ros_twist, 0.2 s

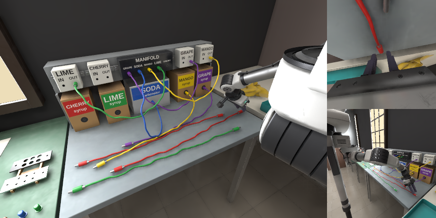R 644 -415 37, 2 -61 -79, 100 3 0, 28. Base. Camera 184 253 499, 77 -34 -54, -43 -90 -5

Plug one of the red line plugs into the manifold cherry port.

twist: {linear: {x: 0.002, y: 0.003, z: -0.075}, angular: {x: -0.13, y: 0.02, z: 0.00}}
gripper: {position: 0.028}
cmd_vel: {linear: {x: 0.000, y: 0.000}, angular: {z: 0.00}}
